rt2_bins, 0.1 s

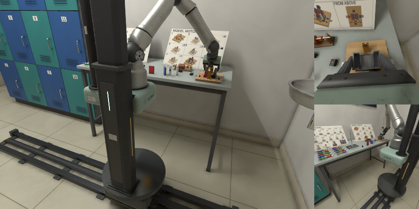R 545 -345 827, 67 0 -75, 0 -100 0, 80. Base. Camera -733 -447 1141, 83 33 -44, 38 -92 2

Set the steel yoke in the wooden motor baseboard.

0 128 128 127 128 128 128 94 128 128 128
